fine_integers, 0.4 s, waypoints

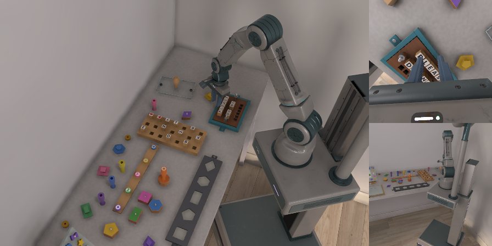R 256 -378 92, -1 0 -100, 37 -93 -1, 28. Base. Camera 772 821 1413, -19 -63 -75, -97 24 5
25643,-37782,9175,-30806,-5902,78,2758,0,0,0

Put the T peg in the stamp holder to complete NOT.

35004,-35379,9156,-31389,1013,85,2758,11,-1,0
